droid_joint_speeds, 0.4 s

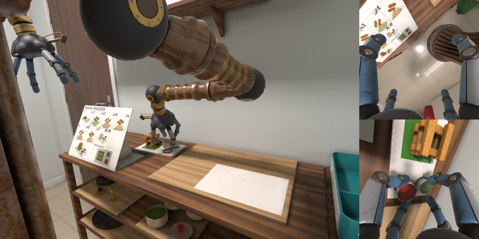R joints 32 73 -98 106 46 -82 123, 728 -41 77, 43 0 -90, 64 -71 31, 64, tips 0 -44 179, 40 0 178, 0 40 178, -44 1 179. L joints 83 93 -54 147 121 -96 145, 367 281 404, 9 -16 -98, -25 -96 14, 195, tips 0 110 179, 110 0 179, 0 -110 179, -110 0 179. Torso joints 324. Camera -202 -402 411, 93 29 -23, 28 -96 -6

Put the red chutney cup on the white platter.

[0.00, -0.02, -0.01, 0.00, -0.02, 0.01, 0.00, 0.66, 0.000, -0.007, 0.000, 0.013, 0.000, 0.003, 0.000, 0.011, 0.003, -0.012, 0.002, 0.003, 0.00, 0.00, 0.00, 0.00, 0.00, 0.00, 0.00, 0.00, 0.000, 0.000, 0.000, 0.000, 0.000, 0.000, 0.000, 0.000, 0.000, 0.000, 0.000, 0.000, 0.000]
